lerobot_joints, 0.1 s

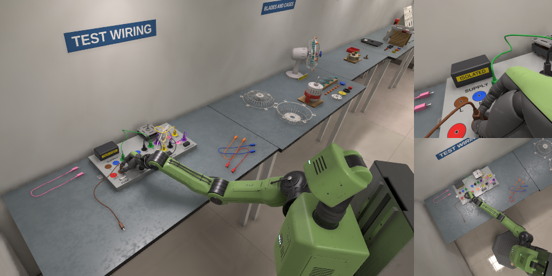R joints 47 21 63 -56 76, 770 -392 48, 68 25 -69, 37 -93 2, 2, tips 16 36 124, 18 61 125, 7 46 63, -10 43 56. Torso joints 486. Base. Camera 369 490 957, 3 -80 -61, -99 -10 9
{"j1.pos": 46.7, "j2.pos": 21.2, "j3.pos": 63.4, "j4.pos": -55.8, "j5.pos": 76.2, "grip.pos": 2, "thumb_x.pos": 16.3, "thumb_y.pos": 36.5, "thumb_z.pos": 123.5, "index_x.pos": 17.9, "index_y.pos": 61.2, "index_z.pos": 125.4, "middle_x.pos": 6.9, "middle_y.pos": 45.5, "middle_z.pos": 62.9, "ring_x.pos": -10.2, "ring_y.pos": 43.5, "ring_z.pos": 55.6, "t1.pos": 486.0, "forward.pos": 0.0, "left.pos": 0.0, "turn_left.pos": 0.0}

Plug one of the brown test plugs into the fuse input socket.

{"j1.pos": 46.7, "j2.pos": 21.2, "j3.pos": 63.5, "j4.pos": -56.0, "j5.pos": 76.2, "grip.pos": 7, "thumb_x.pos": 16.8, "thumb_y.pos": 31.0, "thumb_z.pos": 123.5, "index_x.pos": 18.4, "index_y.pos": 65.6, "index_z.pos": 125.4, "middle_x.pos": 6.8, "middle_y.pos": 45.0, "middle_z.pos": 64.4, "ring_x.pos": -10.2, "ring_y.pos": 43.1, "ring_z.pos": 56.0, "t1.pos": 486.2, "forward.pos": 0.0, "left.pos": 0.0, "turn_left.pos": 0.0}
